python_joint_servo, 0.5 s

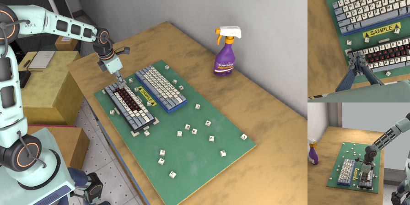R joints -34 22 -8 110 1 39 27, 469 211 1031, 16 2 -99, -1 -100 -2, 0. Torso joints 420. Base. Camera 243 -511 1754, 30 56 -77, 83 -55 -8
arm.servo_j([-0.600, 0.390, -0.147, 1.923, 0.009, 0.687, 0.473])
arm.gripper.move(0.000)
torso.move(0.420)
base.move(0.000, 0.000, 0.000)

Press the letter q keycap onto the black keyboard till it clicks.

arm.servo_j([-0.605, 0.388, -0.149, 1.912, 0.001, 0.715, 0.480])
torso.move(0.419)
